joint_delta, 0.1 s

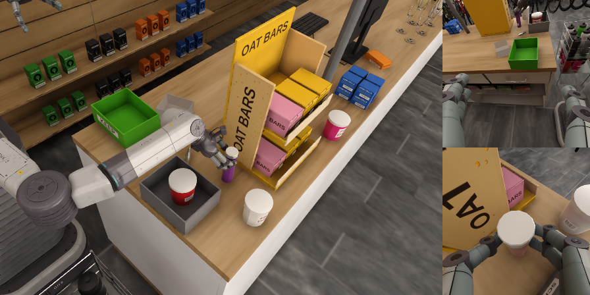R joints 106 92 -95 87 -121 57 -45, 576 -720 120, 53 -47 -70, -66 -75 0, 33, tips 0 -25 145, 12 25 146, -12 25 146. L joints 54 41 -17 115 -83 85 -128, 467 94 296, 19 -81 -55, -97 -8 -23, 126, tips 0 75 145, 12 -74 147, -12 -74 147. Torso joints 239. Camera -13 -1079 948, 55 37 -75, 65 -75 10

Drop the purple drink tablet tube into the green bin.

R503500507507499512501486t500511497i500491498m500492498
